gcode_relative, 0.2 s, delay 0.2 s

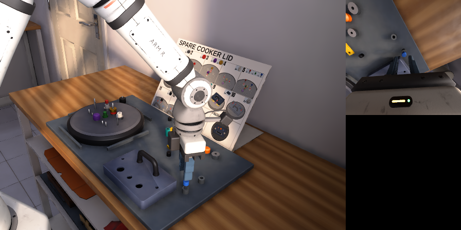R 412 -304 87, 0 1 -100, -75 -66 -1, 28. Base. Camera -113 -517 557, 79 38 -48, 45 -89 3

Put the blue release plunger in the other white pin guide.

G4 P0
